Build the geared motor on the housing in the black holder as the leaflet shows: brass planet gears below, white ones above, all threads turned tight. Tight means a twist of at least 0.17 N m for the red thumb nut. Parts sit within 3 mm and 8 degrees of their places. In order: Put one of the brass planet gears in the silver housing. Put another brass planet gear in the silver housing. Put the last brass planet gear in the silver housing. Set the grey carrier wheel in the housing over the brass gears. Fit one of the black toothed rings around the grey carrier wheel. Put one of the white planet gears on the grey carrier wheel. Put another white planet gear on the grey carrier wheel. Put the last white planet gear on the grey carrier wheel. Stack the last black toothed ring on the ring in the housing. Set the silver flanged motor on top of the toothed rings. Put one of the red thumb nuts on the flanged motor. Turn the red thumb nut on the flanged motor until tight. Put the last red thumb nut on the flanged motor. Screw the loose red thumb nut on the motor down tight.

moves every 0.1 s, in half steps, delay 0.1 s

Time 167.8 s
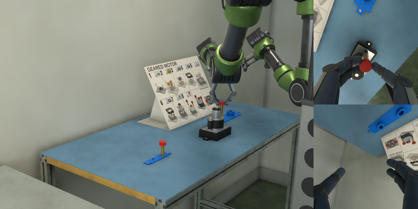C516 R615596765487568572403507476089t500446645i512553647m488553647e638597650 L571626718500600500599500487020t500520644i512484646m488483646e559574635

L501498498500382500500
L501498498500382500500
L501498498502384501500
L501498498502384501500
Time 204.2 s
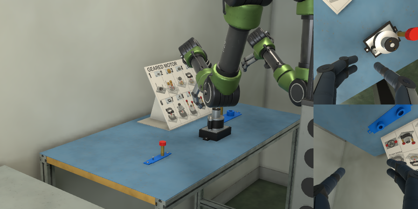C516 R614595764487568572403507476089t500446645i512553647m488553647e638597650 L551622696500600501599500517034t500526646i512475646m488475647e554589610

L417528406497454501500
L417528406497456501500
L417528406499456502500
L417528406500458500500
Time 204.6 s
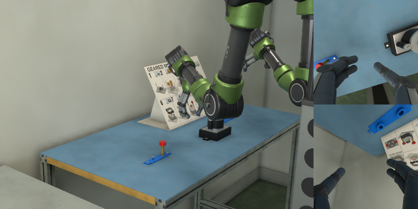C516 R615595764487568572403507476089t500446645i512553647m488553647e638597650 L535628678501600500589500546034t500526646i512475646m488475647e554594594

L417530406499462502500
L417530406499464502500
L421528411499468502500
L429524418499470502500
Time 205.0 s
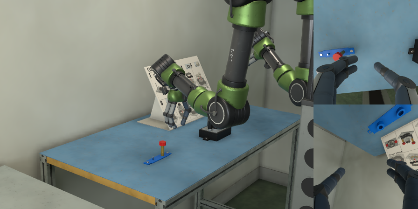C516 R615595764487568572403507476089t500446645i512553647m488553647e638597650 L520633662501600500575499566034t500526646i512475646m488475647e556596583

L442518434499476502500
L460514451499482502500
L477508472
L491504488500494500500
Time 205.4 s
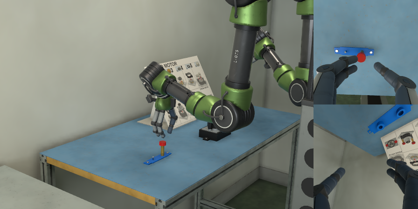C516 R614595764487568572403507476089t500446645i512553647m488553647e638597650 L509637650500600500564500577034t500526646i512475646m488475647e559597578

hold
hold
hold
L503516499t500498499i500501500m500502499
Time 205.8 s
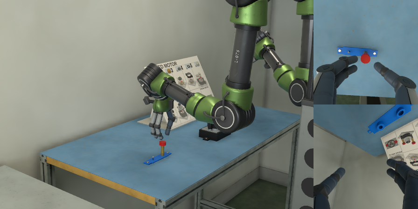C516 R614595764487568572403507476089t500446645i512553647m488553647e638597650 L507638649501600500562500578034t500526646i512475646m488475647e559597577

L502536501t500494498i500504499m500505498
L502546501t500498500i500501500m500502500
L500542500t500496499i500503499m500504499
L501528498t500498501i500503501m500503501
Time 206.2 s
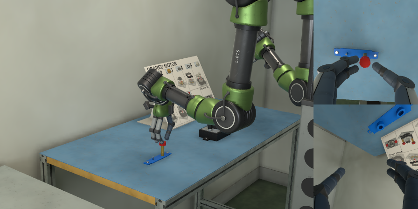C516 R614595764487568572403507476089t500446645i512553647m488553647e638597650 L508643649501600500562500578028t500523645i512477646m488478646e559597577

L501514498t500497501m500503501
Lt500497501i500503501m500503501
L501500498t500496500i500505500m500505500
Lt500495500i500505500m500505500
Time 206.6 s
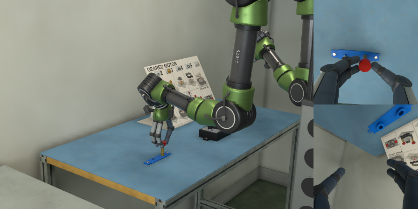C516 R614595764487568572403507476089t500446645i512553647m488553647e638597650 L507646649501600500562500578021t500519645i512480647m488481647e560597577

Lt500499500i500505500m500502500
Lt500497499i500502499m500502499
Lt500492497i500505498m500506498
L501498498t500488495i500508497m500509497
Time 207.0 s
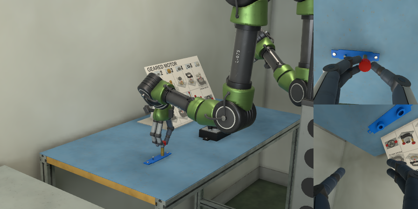C516 R614595764487568572403507476089t500446645i512553647m488553647e638597650 L507646649501600500562500578018t500518646i512483647m488483647e560597577

L501494498t500491497i500507498m500507498
L501484498i500508497m500508497
L501472498
L501462498t500491497
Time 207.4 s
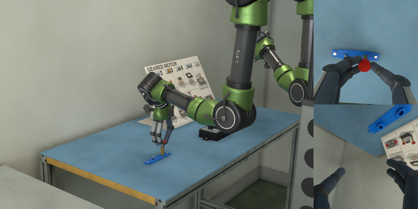C516 R614595764487568572403507476089t500446645i512553647m488553647e638597650 L507645649501600500562500578016t500517645i512483647m488484647e560597577

L501460498
L501470498
Lt500490496m500508497
Li500508497
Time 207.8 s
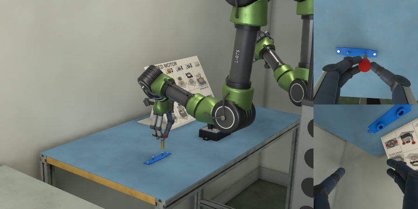C516 R614595764487568572403507476089t500446645i512553647m488553647e638597650 L508639649500600500562500578016t500517645i512483646m488484646e559597577

Lm500509497
Li500509497
L505498503t500489496
L519490519500498500500
L540480539499494502500i500510497m500510497
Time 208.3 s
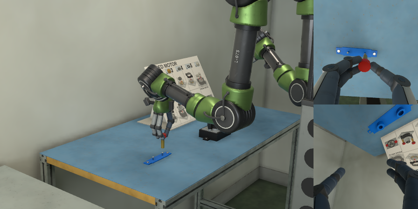C516 R614595764487568572403507476089t500446645i512553647m488553647e638597650 L508639649501600500562500578015t500516645i512483646m488484646e559597577

L561472561499488502500
L576466575500484500500
L582462584500480500500m500510496
L584460585500478500500
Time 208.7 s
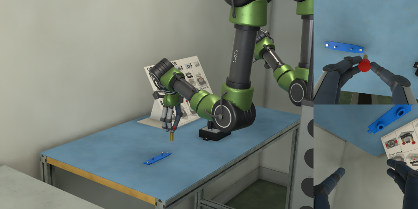C516 R614595764487568572403507476089t500446645i512553647m488553647e638597650 L518634660500600499556501583015t500516645i512483647m488484647e559597578

L585460586500476500500
L585460586500476500500
L585460586500476500500
L584462585500476500500
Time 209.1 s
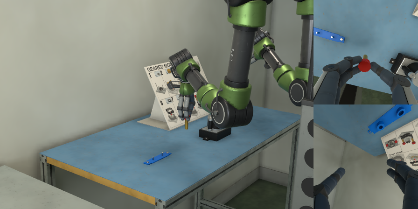C516 R614595764487568572403507476089t500446645i512553647m488553647e638597650 L533627675499600498544502590015t500516645i512483647m488484646e558597584

L584462585500476500500
L584462585501478498500
L578462579501480498500
L572466570500484500500
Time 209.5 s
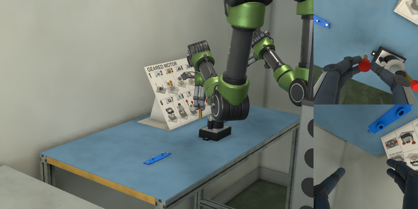C516 R615595764487568572403507476089t500446645i512553647m488553647e638597650 L548621691500600497531502595015t500516645i512483647m488484646e559595594

L558472555500488500500
L541478540500492500500
L522488521
hold
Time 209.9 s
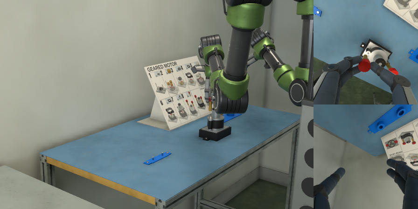C516 R615596765487568572403507476089t500446645i512553647m488553647e638597650 L557617701500600497524503597015t500516645i512483647m488484646e560592604

hold
hold
hold
L501514498
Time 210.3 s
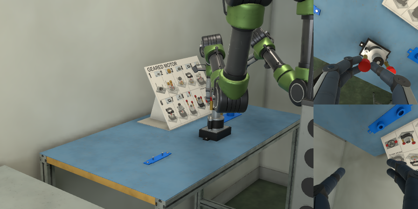C516 R615595764487568572403507476089t500446645i512553647m488553647e638597650 L558616701500600497524503597015t500516645i512483647m488484646e561592605

L500528500502500501500
L500536500
L500532500
L501526498
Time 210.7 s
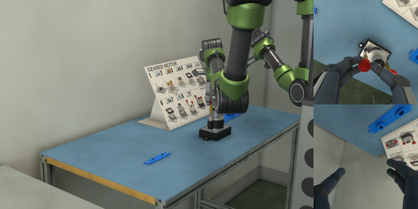C516 R615596765487568572403507476089t500446645i512553647m488553647e638597650 L558621702500600498524502597015t500516645i512483647m488484646e561592604

L501520498
L500516496
L499512497
hold
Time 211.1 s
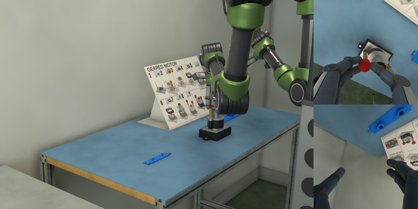C516 R615596765487568572403507476089t500446645i512553647m488553647e638597650 L558625702500600498524502597015t500516645i512483647m488484646e561592603

L499502497
hold
hold
L500500496503540499500t500485494i500513495m500512495
L500500496506580499500m500513495
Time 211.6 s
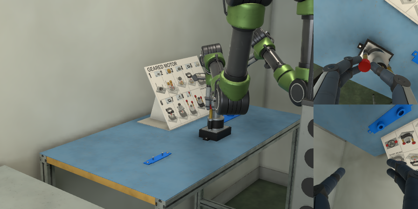C516 R615596764487568572403507476089t500446645i512553647m488553647e638597650 L558625702500600498524502597015t500516645i512484647m488484646e561592603

L500500496504612498500i500513495
L502500497504620498500t500484494
L501500498501622498500
L499500497501622498500
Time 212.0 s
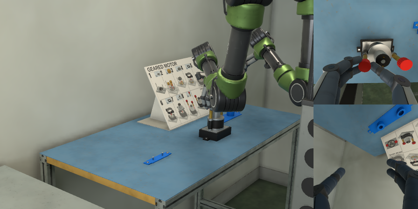C516 R615595764487568572403507476089t500446645i512553647m488553647e638597650 L558626701499600500577501564015t500516645i512484646m488485646e558591606

L499500497500624500500
L499500497499616497500t500488496i500510497m500509497
L501498498499578497500t500496499i500503499m500503499
L501498498499528497500t500501500i500499500m500499500
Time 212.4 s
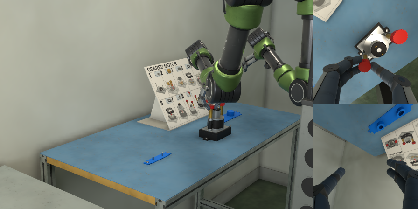C516 R615595764487568572403507476089t500446645i512553647m488553647e638597650 L558626701499600500600501499015t500517645i512484646m488485646e556586616

L500500500500466500500t500502500i500498500m500498500
L500500500500416500500t500503500i500497500m500497500
L501500498500384500500
L501498498500374500500
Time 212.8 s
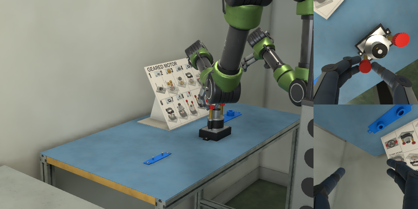C516 R614596765487568572403507476089t500446645i512553647m488553647e638597650 L558626702500600500598500521021t500520645i512481646m488482646e556587616

L501498498500372500500
L501498498502372501500m500499500
L499498497502372501500i500499500
L499498497502380501500t500496500i500504500m500503500
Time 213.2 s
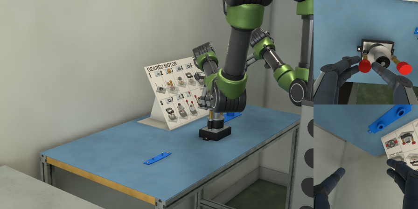C516 R615595764487568572403507476089t500446645i512553647m488553647e638597650 L558626702500600499555501583023t500521645i512480647m488481646e559591606

L501498498503420499500t500496499i500503499m500503499
L503498499503470499500t500498500i500503500m500503500
L501498498502536501500t500496498i500503499m500503499
L502498497500586500500t500490496i500508497m500508497
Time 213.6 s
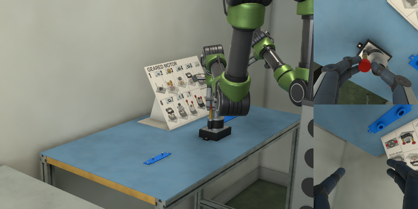C516 R615596764487568572403507476089t500446645i512553647m488553647e638597650 L558626702500600500516500599019t500518645i512482647m488482646e561593601

L502500497500616500500t500484493i500513495m500512495
L502498497501626498500m500511496
L500498496501630498500
L499496497501630498500t500486495
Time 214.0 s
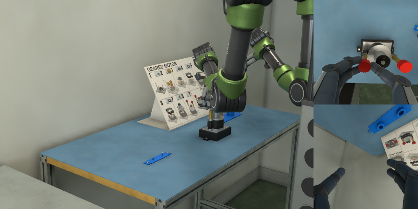C516 R615596765487568572403507476089t500446645i512553647m488553647e638597650 L558626701499600499574501568015t500516644i512484646m488484645e559591606

L499496497501630498500
L499496497501622498500t500490496i500509497m500508497
L499496497499582497500t500496499i500503499m500503499
L501496498498530499500t500501500i500499500m500499500
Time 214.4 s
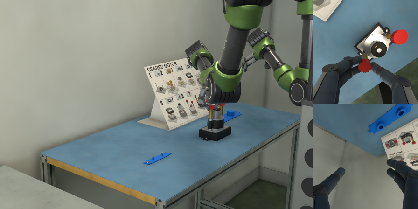C516 R615595764487568572403507476089t500446645i512553647m488553647e638597650 L558626701500600501600500499015t500516644i512484646m488484645e556587616

L500498500498464499500t500502500i500498500m500498500
L500498500499416502500
L499498497500384500500
L499498497500374500500
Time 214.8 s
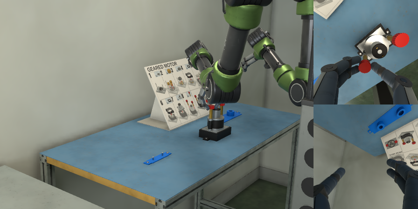C516 R615596765487568572403507476089t500446645i512553647m488553647e638597650 L558626702500600499598500521020t500519645i512482646m488481646e556587616

L499498497502372501500
L501500498502372501500
L501500498502372501500t500499499
L501498498503380499500t500498501i500503501m500502501
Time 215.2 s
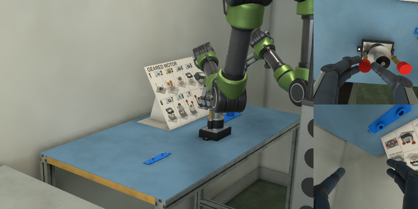C516 R615595764487568572403507476089t500446645i512553647m488553647e638597650 L558626702500600499555501583020t500519644i512482646m488481646e559591605

L500496500503420499500t500499500i500501500m500501500
L501498498503470499500t500492497i500506498m500506498
L502500497500536500500t500488495i500510496m500509497
L502500497500586500500t500492497i500507497m500507498
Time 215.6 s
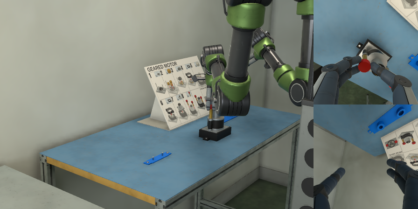C516 R615596764487568572403507476089t500446645i512553647m488553647e638597650 L558626702500600500516500599017t500516644i512483646m488483646e561593601

L502498497500616500500t500492497i500508497m500507498
L502498497500626500500i500508498
L500498496501628498500t500491497
L500498496501630498500t500490497m500508498
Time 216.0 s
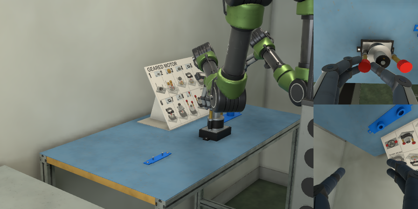C516 R615596765487568572403507476089t500446645i512553647m488553647e638597650 L558626702499600499574501567016t500516644i512483646m488484646e559591606

L500498496501630498500i500509497
L500498496501622498500t500491497i500507498m500506498
L499498497501580498500t500497499i500503499m500502499
Lt500501500i500499500m500499500
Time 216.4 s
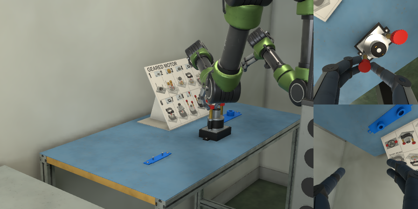C516 R615596765487568572403507476089t500446645i512553647m488553647e638597650 L558626701500600500600500498016t500516644i512483646m488484646e556586616

L501498498500506500500t500502500i500498500m500498500
hold
hold
hold
